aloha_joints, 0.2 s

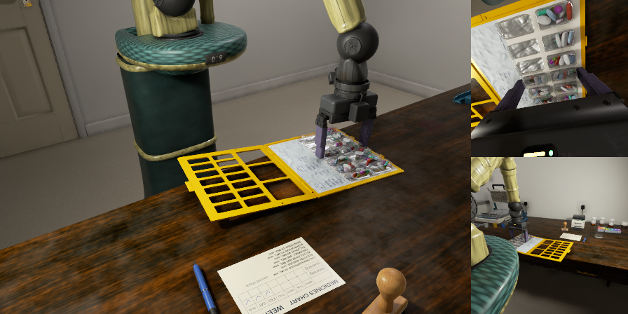R joints -16 56 3 97 -11 28 37, 550 154 19, 0 -4 -100, 16 99 -4, 104. Torso joints 658. Camera 1032 -390 403, -76 43 -50, 52 86 -5
[-0.281, 0.978, 0.060, 1.701, -0.195, 0.483, 0.645, 0.95, 0.658]

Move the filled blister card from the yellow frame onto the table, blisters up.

[-0.281, 0.979, 0.060, 1.699, -0.195, 0.485, 0.645, 0.92, 0.658]
